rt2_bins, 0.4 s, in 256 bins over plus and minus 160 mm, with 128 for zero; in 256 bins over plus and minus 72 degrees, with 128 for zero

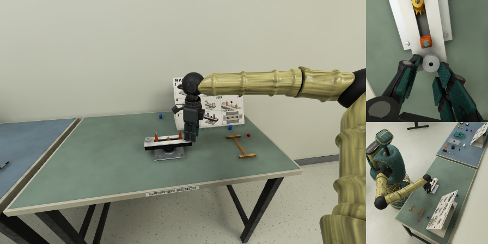R 640 -190 92, 0 0 -100, 82 -57 0, 34. Head -14 32. Camera 137 -23 488, 82 -21 -53, -24 -97 0

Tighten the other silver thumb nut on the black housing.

0 139 126 128 128 128 204 179 128 128
